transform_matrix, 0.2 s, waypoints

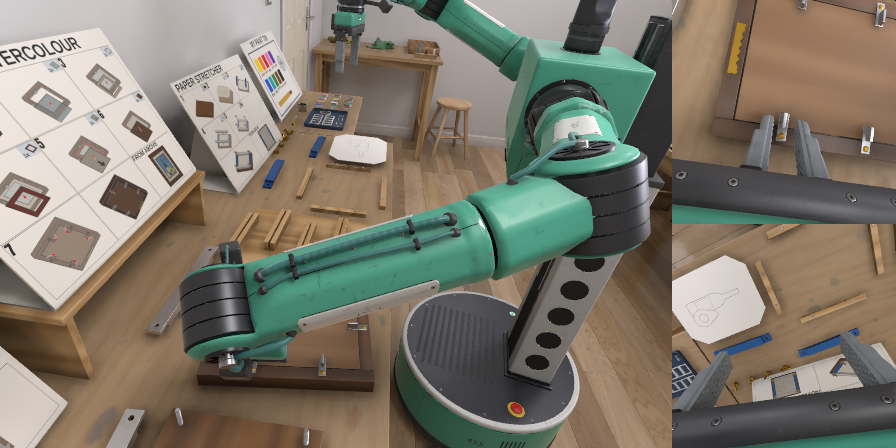R 578 9 1109, 0 0 -100, 0 100 0, 110. L 458 738 856, 15 -47 -87, -94 -34 2, 22. Base. Camera 253 1063 1316, 24 -81 -54, -94 -33 7
right matrix: -1.000 0.000 -0.002 0.578 0.000 1.000 -0.002 0.009 0.002 -0.002 -1.000 1.109; gripper: 0.110
left matrix: 0.302 -0.941 0.155 0.458 -0.816 -0.339 -0.469 0.738 0.493 0.015 -0.870 0.856; gripper: 0.022
base: 0.000 0.000 0.000

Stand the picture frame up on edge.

right matrix: -1.000 0.000 -0.002 0.578 0.000 1.000 -0.003 0.009 0.002 -0.003 -1.000 1.109
left matrix: 0.302 -0.941 0.155 0.460 -0.816 -0.339 -0.468 0.729 0.493 0.015 -0.870 0.845
